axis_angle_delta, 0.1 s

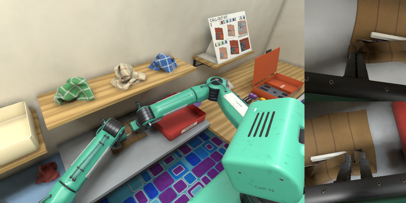R 654 -33 899, 51 -2 -86, -4 -100 0, 17. L 623 125 894, 34 -2 -94, -4 -100 1, 2. Base. Camera 65 281 1605, 64 -46 -61, -59 -81 -1

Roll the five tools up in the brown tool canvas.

right position: -0.1 0.4 0.0
left position: 0.4 0.1 0.2; rotation: -0.07 -1.00 0.00 1.0; gripper: 0.2
base: 0.0 0.0 0.0
